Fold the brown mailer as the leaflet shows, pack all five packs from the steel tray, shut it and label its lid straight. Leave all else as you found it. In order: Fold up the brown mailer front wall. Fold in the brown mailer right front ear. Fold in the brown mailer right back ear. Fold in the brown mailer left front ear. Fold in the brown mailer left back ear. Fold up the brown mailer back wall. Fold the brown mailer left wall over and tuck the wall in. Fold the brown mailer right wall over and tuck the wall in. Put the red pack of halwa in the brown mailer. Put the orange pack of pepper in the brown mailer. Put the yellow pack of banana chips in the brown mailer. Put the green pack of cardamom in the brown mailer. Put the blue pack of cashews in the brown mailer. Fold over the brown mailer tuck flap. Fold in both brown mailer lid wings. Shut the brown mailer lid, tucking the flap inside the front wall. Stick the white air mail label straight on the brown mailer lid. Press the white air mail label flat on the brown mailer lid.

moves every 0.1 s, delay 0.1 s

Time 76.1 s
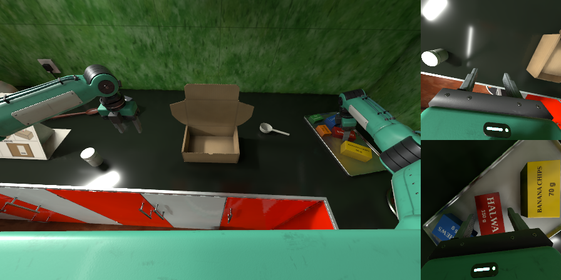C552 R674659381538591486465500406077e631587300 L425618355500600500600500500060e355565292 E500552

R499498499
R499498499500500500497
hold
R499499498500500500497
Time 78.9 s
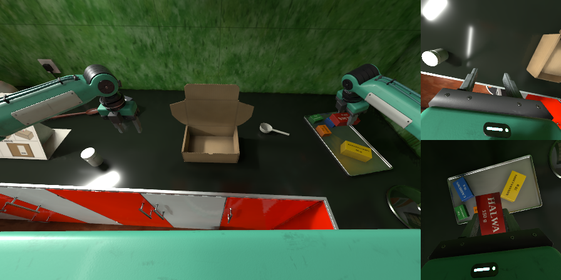C552 R642624372541591508518500402055e650574279 L425618355500600500600500500060e355565292 E500552

R435501481499479501500
R435500481500479500500
R435500481500478500500
R435500481500478501500
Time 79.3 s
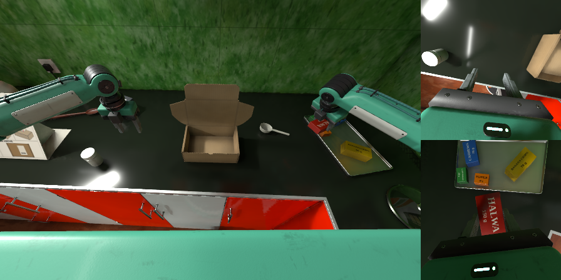C552 R614624365536591520549500413055e650576279 L425618355500600500600500500060e355565292 E500552

R435500482500479501500e491505514
R435500482499479500500
R435500482499478500500
R434502485500478500500
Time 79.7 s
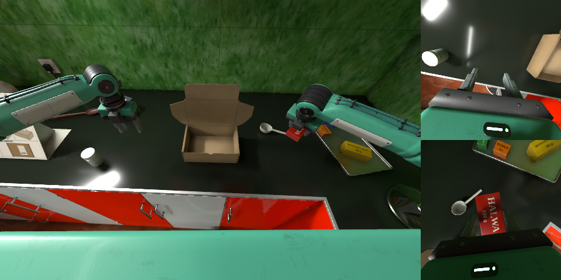C552 R586625357528591530575500433055e646579285 L425618356500600500600500500060e355565292 E500552

R434502489500478500500
R434501495500478500500e471511533
R434501501500478500500e467508535
R435502507500479500500e463509535
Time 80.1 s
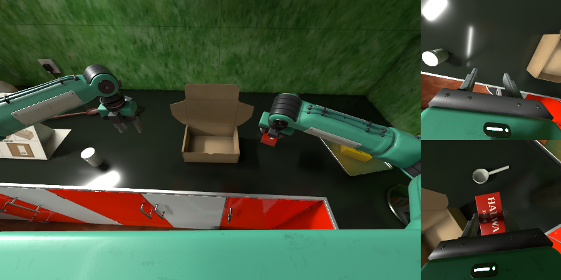C552 R556626355516591538593499462055e633585299 L425618356500600500600500500060e355565292 E500552

R436503511500479501500e460509533
R439505513500480501500e460508530
R444507514500483500500e460507527
R453513513500489500500e463509521
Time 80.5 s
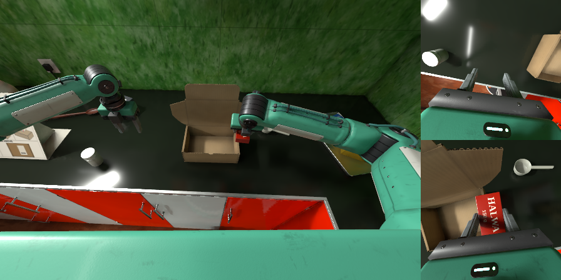C552 R529629362504591540600499491055e616588313 L425618355500600500600500500060e355565292 E500552

R465518512500495501500e469510514
R481513507
hold
hold
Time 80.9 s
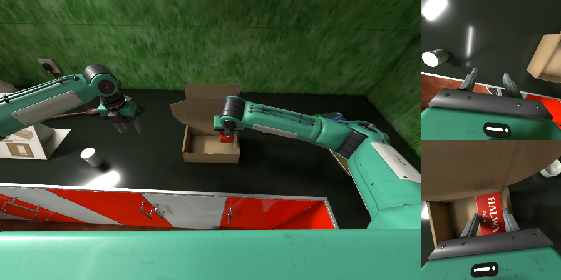C552 R519634365502591540600500495055e608591317 L425618355500600500600500500060e356565292 E500552

hold
hold
hold
R502499499
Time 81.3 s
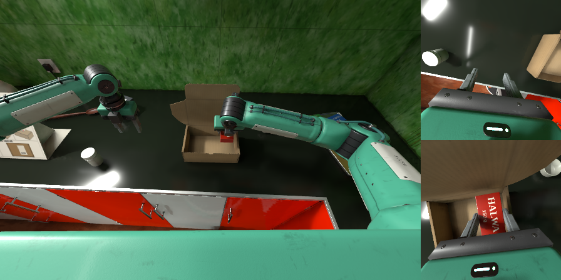C552 R520634365502591540600500495055e608591317 L425618355500600500600500500060e355565292 E500552

R503499499
hold
hold
hold
R500512499
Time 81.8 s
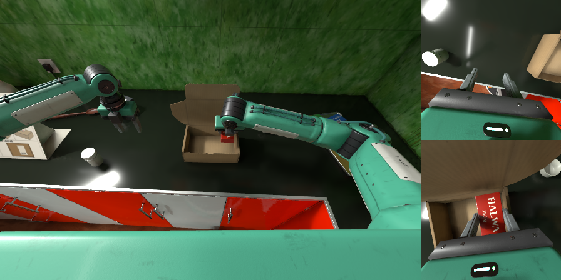C552 R520634365502591540600500495055e608591317 L425618355500600500600500500060e355565292 E500552

R500526499
R500532499
R500532498501499500500
R500531498e498511495
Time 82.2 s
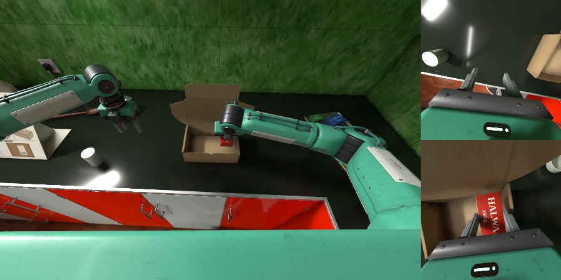C552 R520645365502591541600500495055e607597314 L425618355500600500600500500060e355565292 E500552

R500528498
R500522498
R501515499500500500508
R500507499
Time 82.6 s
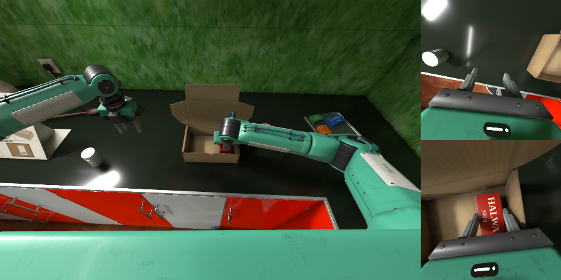C552 R520656365502591541600500496055e607601313 L425618355500600500600500500060e355565292 E500552

R499497499
R498477499
R498457499
R498449499e500477512
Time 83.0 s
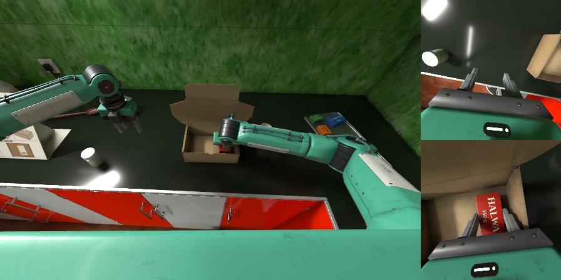C552 R519652365502591541600500496058e606598314 L425618355500600500600500500060e355565292 E500552

R501450498e501476511
R514457495499499500500e513480502
R531467492498498500500e527482492
R548479488498498500500e542484480
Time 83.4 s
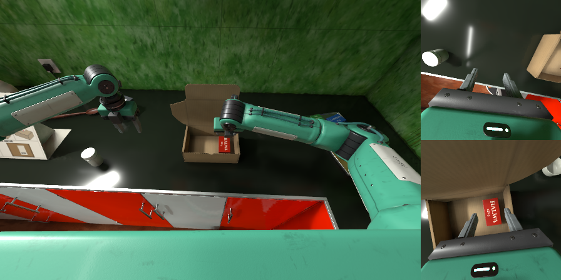C552 R523632364501592540600500497063e613589315 L425618355501600500600499500060e356565292 E500552

R558489485498498500500
R562493485497498500500
R562494486497497499500
R561494490497497499500
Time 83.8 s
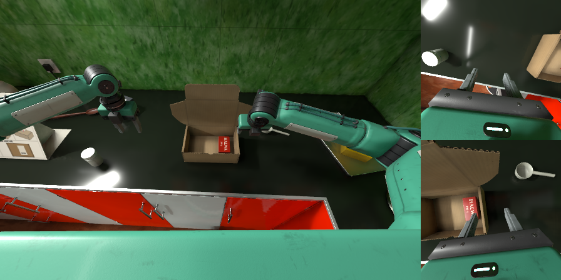C552 R547627358500593537600500501063e635583298 L425618355500600500600500500060e355565292 E500552

R561495495497497500500e538481458
R562497501497498500500e533478460
R563498507497498499500
R561499512497497499500
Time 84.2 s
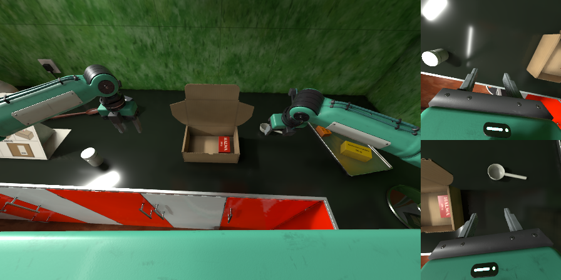C552 R575625357499595533600500505063e650574280 L425618356500600500600500500060e355565292 E500552

R560500517497497500503
R559500519498498500500
R558501520498498499500
R558501520498497499500
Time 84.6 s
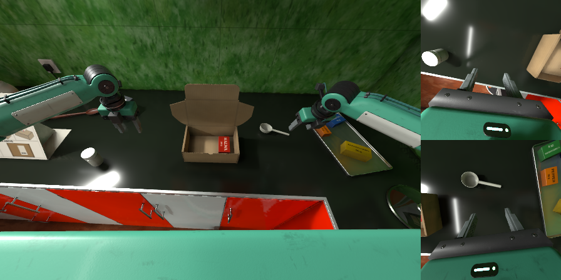C552 R601626364497596529600500509066e655570271 L425618356500600500600500500060e355565292 E500552

R559500519497497499503
R559500519497498499500
R558501520498498499500e497499508
R557502520498497499500e495499513
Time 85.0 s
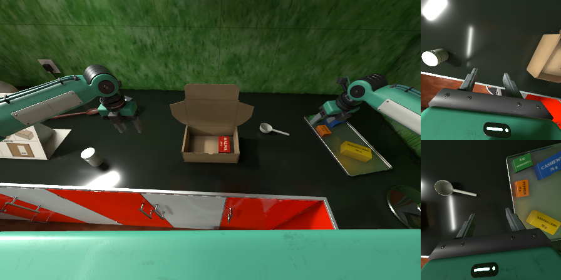C552 R628627373497597524599500514069e655569271 L425618356500600500600500500060e355565292 E500552

R555504520498497499500e492502518
R544515517
R529526514499499499500
R514535509
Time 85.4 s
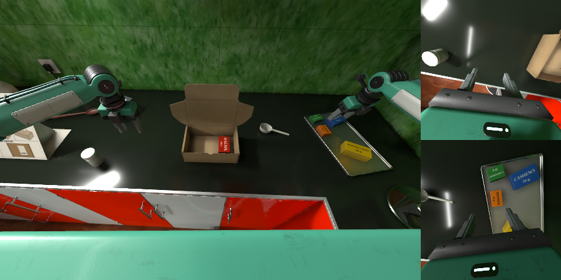C552 R650632382496598521599500517069e651572278 L425618356500600500600500500060e355565292 E500552

R503536506
R498523502
hold
hold
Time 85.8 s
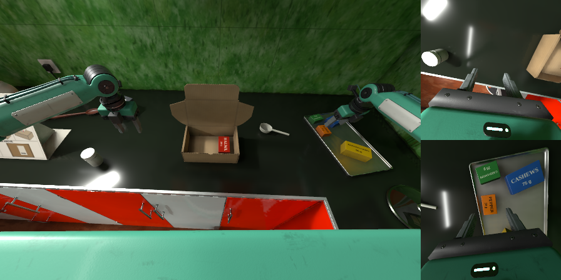C552 R652644384496598520598500518069e649576280 L425618355500600500600500500060e355565292 E500552

hold
hold
hold
R498499500
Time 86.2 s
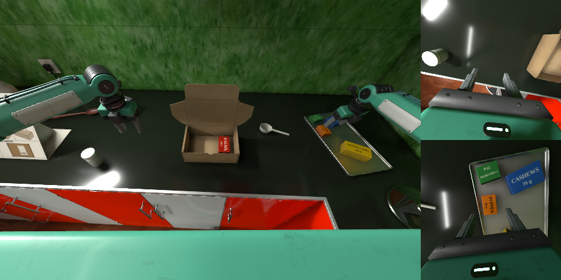C552 R652644384497598521598500517069e649576280 L425618355500600500600500500060e355565292 E500552

R497498499
hold
hold
hold
R498511502500501500500
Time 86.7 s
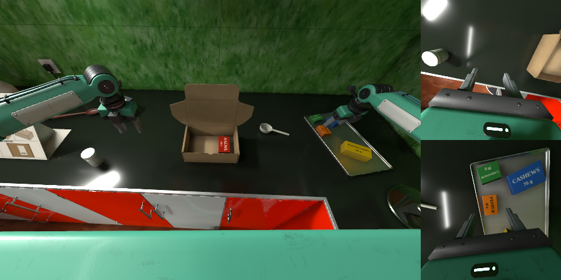C552 R651644384497598521598500517069e649576280 L425618355500600500600500500060e355565292 E500552

R498523505500502500500
R498527505500503500500
R497524505
R498519503500501500500
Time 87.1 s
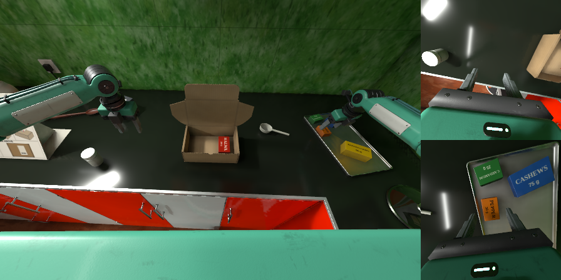C552 R651654386497598520599500514069e646581284 L425618355500600500600500500060e355565292 E500552

R499512501500501500497e494503508
R500505500
R499500500501500500497
hold
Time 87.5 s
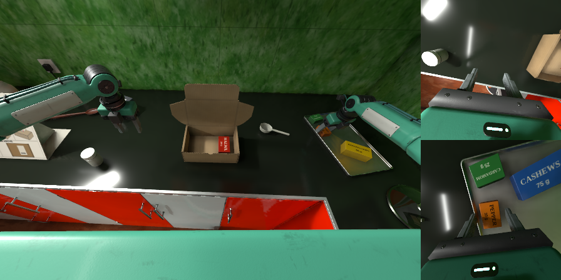C552 R651659387497598521599500513063e645581285 L425618355500600500600500500060e355565292 E500552

R499499498500500500497
hold
R500498499500500500497
hold
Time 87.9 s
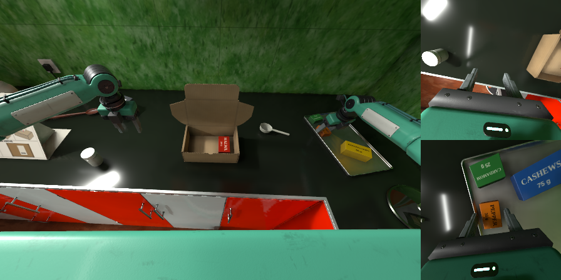C552 R650659387497598521599500513057e645582285 L425618355500600500600500500060e355565292 E500552

R499498499500500500497
hold
R499499499500500500497
hold
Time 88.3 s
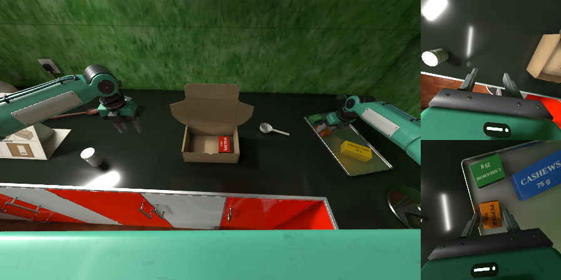C552 R651659387497598521599500513051e645581285 L425618355500600500600500500060e355565292 E500552

R499499499500500500497
hold
R500499499500500500497
hold
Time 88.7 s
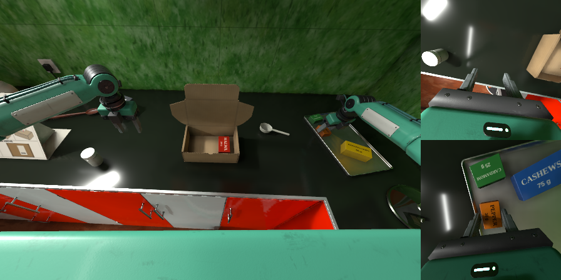C552 R650659387497598521599500513045e645582285 L425618355500600500600500500060e355565292 E500552

R499498499500500500497
hold
R500498499501500499497
hold
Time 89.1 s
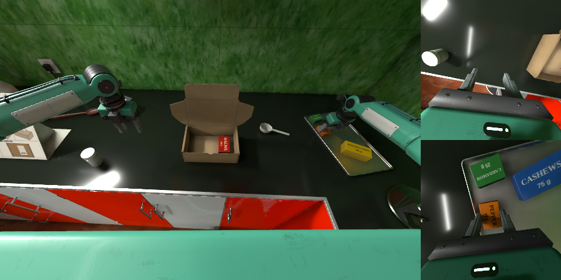C552 R650659387497598521599500513042e645581285 L425618355500600500600500500060e355565292 E500552

R499496498500500500497
R499484499
R499469499
R494459497
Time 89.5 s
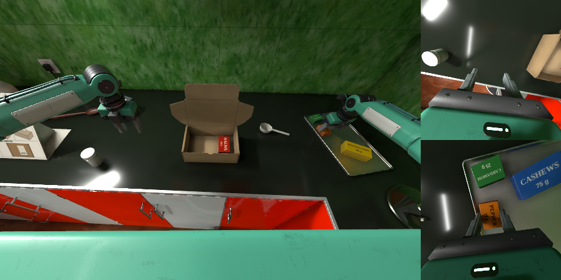C552 R650654387497598521599500513041e646579284 L425618355500600500600500500060e355565292 E500552

R488455495
R482452492500501500500
R475451491500502500500
R464458488500502500500e506484494
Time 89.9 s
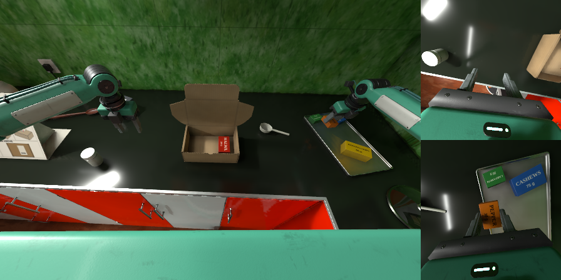C552 R644634385498598521599499512041e650572280 L425618355500600500600500500060e355565292 E500552

R454468484499502501500e504489495
R445482481e501497499
R439495479500502500500e499502501
R437500478500502500500e497504505
